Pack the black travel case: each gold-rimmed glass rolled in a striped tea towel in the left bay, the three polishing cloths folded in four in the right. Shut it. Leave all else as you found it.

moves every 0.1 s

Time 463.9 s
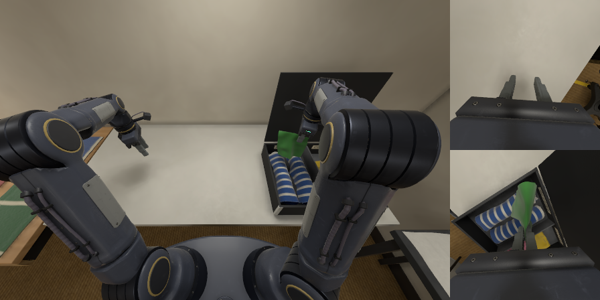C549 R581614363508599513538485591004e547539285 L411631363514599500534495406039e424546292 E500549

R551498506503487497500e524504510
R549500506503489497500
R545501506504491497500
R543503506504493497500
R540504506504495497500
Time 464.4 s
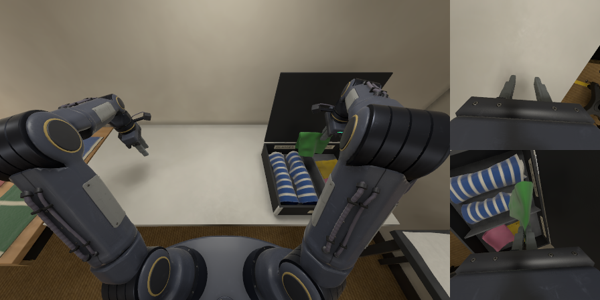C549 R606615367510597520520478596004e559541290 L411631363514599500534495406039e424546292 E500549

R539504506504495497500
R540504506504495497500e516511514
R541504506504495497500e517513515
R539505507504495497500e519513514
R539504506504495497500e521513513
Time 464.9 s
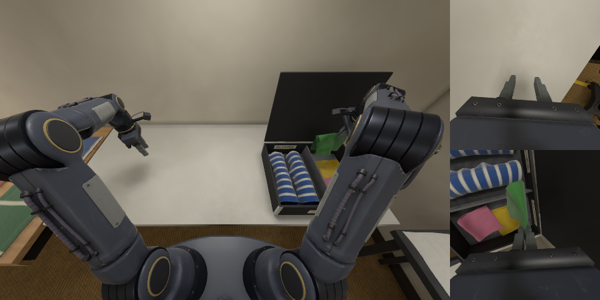C549 R627618370513595527510471595004e569547297 L411631363514599500534495406039e424546292 E500549

R539504506504495497500
R536506506504495498500
R531508507504496498500
R523513507504497498500
R514516508504498498500
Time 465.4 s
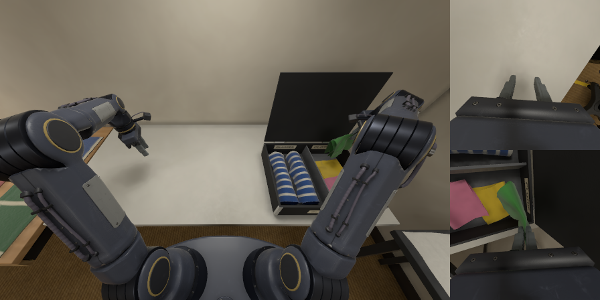C549 R645622374514593534501465594004e580555302 L411631363514599500534495406039e424546292 E500549

R506518509504499499500
R503518508504500500500
R501514506504500500500
R500509503
R499504501
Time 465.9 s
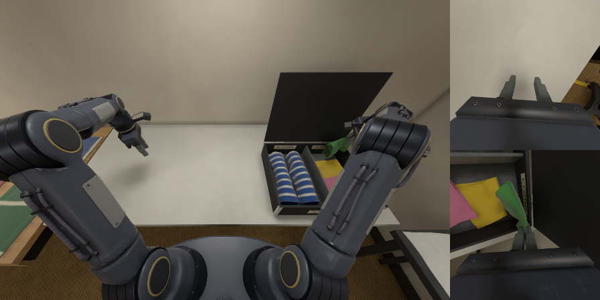C549 R647631378514591540500460592004e582558304 L411631363514599500534495406039e424546292 E500549

hold
hold
hold
hold
hold
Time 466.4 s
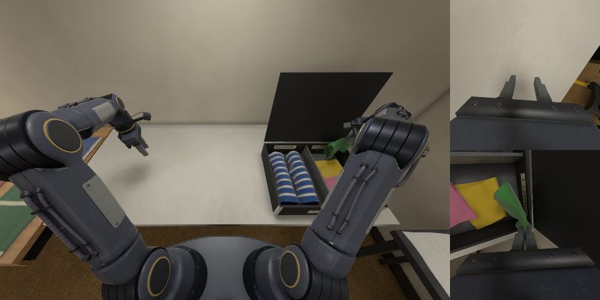C549 R647631379514591540500460592004e582558304 L411631363514599500534495406039e424546292 E500549

R499498499
hold
hold
hold
hold
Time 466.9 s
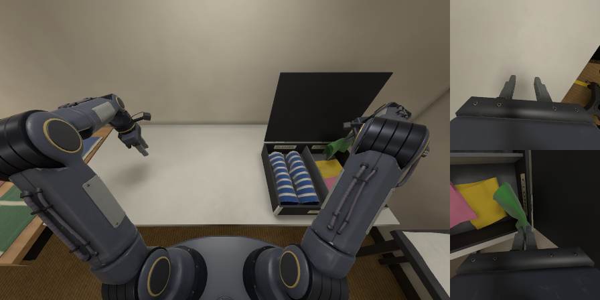C549 R647631379514591540500460592004e582558304 L411631363514599500534495406039e424546292 E500549

hold
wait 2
R498502497501499502500
R496506495501498503500
R494510491501497505500
R492513489501497506500e505501497
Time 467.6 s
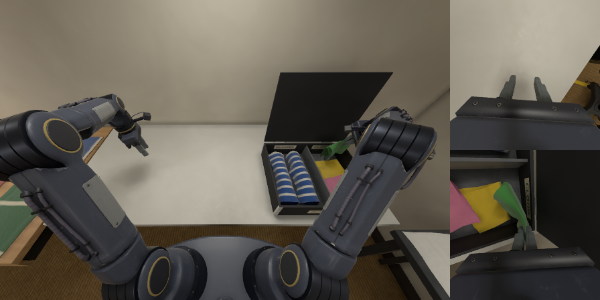C549 R645634376508591541500459591004e584558303 L411631363514599500534495406039e424546292 E500549

R494514487501498506500e505500496
R497514484501498504500e506499495
R500512482501498503500
R501512481
R501513481500499501500
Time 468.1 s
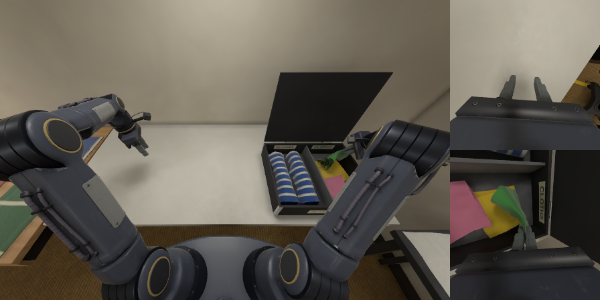C549 R644642368501591542500458591004e587557299 L411631363514599500534495406039e424546292 E500549

R500514482500499501500
R500514481499500501500
R500514480
R499515480499500500500
R500516481
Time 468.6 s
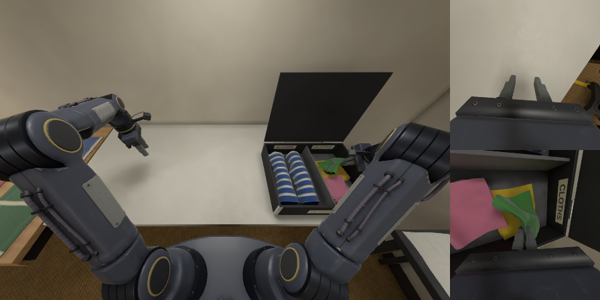C549 R644651358500591541500459591004e589556296 L411631363514599500534495406039e424546292 E500549

R500515482499500500500
R500515481499500500500
R499514483499500500500e508500493
R500513483498500500500e510501490
R500513483e510501490
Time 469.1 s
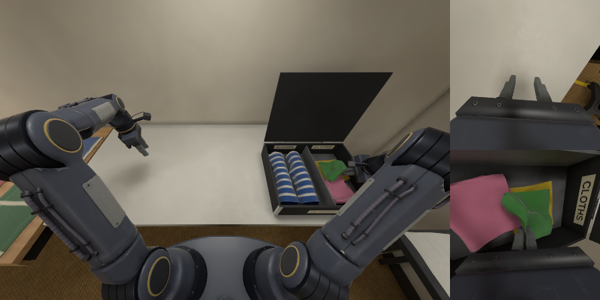C549 R644658350500592539501461592004e593556292 L411631363514599500534495406039e424546292 E500549

R499512485499499500500e509501491
R499509488e508501493
R500506492499500500500e505501495
R500502496
hold
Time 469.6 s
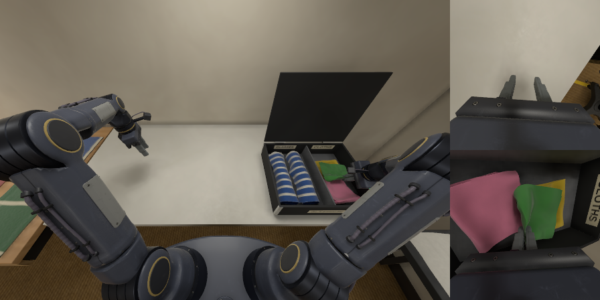C549 R644663345500593537500463593004e596556289 L411631363514599500534495406039e424546292 E500549

R499499499
R499499499
hold
R498499499
R496499498e501498496
R494499496e501497493
R493500495500500500510e501497493
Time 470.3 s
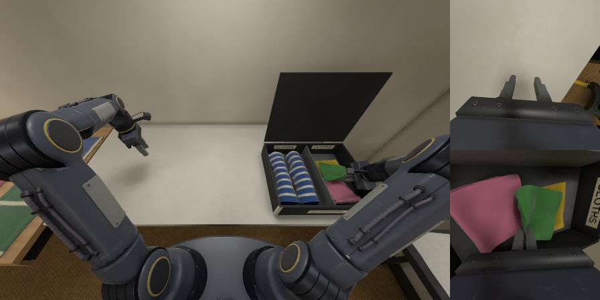C549 R643663344500593537500463593004e596555287 L411631363514599500534495406039e424546292 E500549

R493500496500500500504e501498494
R495499496499500500510e500498496
hold
R499499497498500500511
R500499496498500500500
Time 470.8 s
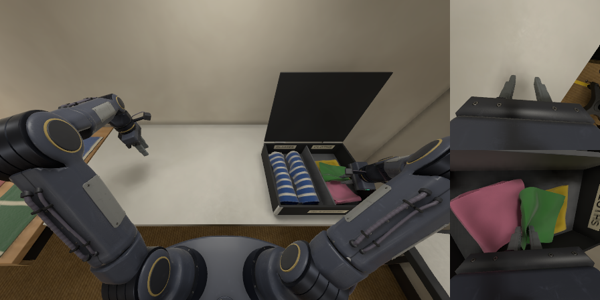C549 R641663343500594535501465594023e596554286 L411631363514599500534495406039e424546292 E500549

R500499495497500500516
R500499493496500500500
R499498491495500500500
R499498488494499500500
R499498487494499500504
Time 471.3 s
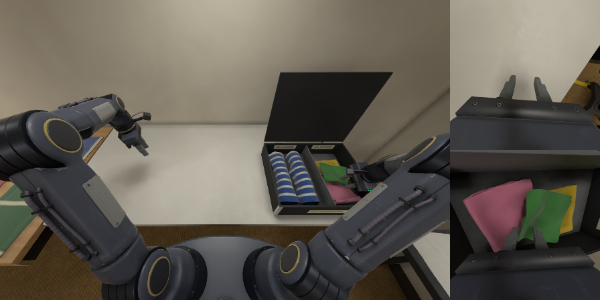C549 R641662338500596527500473596036e595554287 L411631363514599500534495406039e424546292 E500549

R500496487494500499500
R500492489494501500500
R500485492495500500500
R500478496497500500500
R498473498498500500500
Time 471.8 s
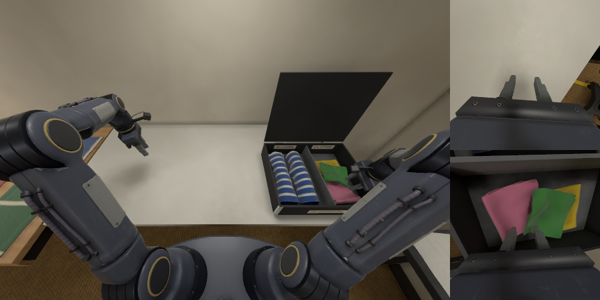C549 R641655334500598519500481598036e591551286 L411631363514599500534495406039e424546292 E500549

R496470499498500500497
R492466500499500500500
R488460503501500500494
R485458504
R484457504502500500500
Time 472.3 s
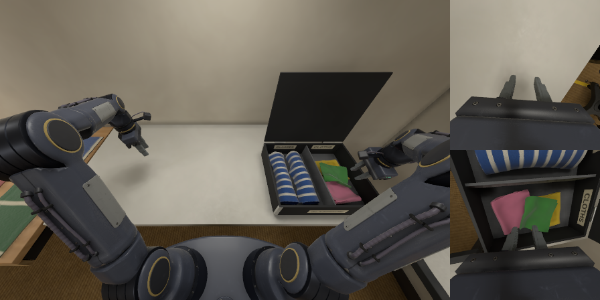C549 R636638336500598519500481598030e585544277 L411631363514599500534495406039e424546292 E500549

R482457505502500500500
R480460505502500500497
R474461506503500498500
R468463506503501497500
R465464506504501497500
